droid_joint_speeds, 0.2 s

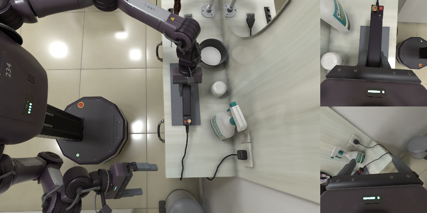R joints 0 -3 27 145 -84 -72 -66, 467 -260 231, 84 -6 -54, -43 -68 -59, 110. L joints 78 23 -84 55 -66 14 -151, 631 68 81, 6 -49 -87, -100 2 -8, 34. Torso joints 797. Camera 511 -171 925, 1 21 -98, 100 -2 0

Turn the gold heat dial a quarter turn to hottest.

[0.00, -0.02, 0.01, 0.00, -0.01, 0.00, -0.01, 0.00, -0.08, -0.31, -0.24, -0.79, -0.02, 0.42, -0.33, 1.00, 0.000]
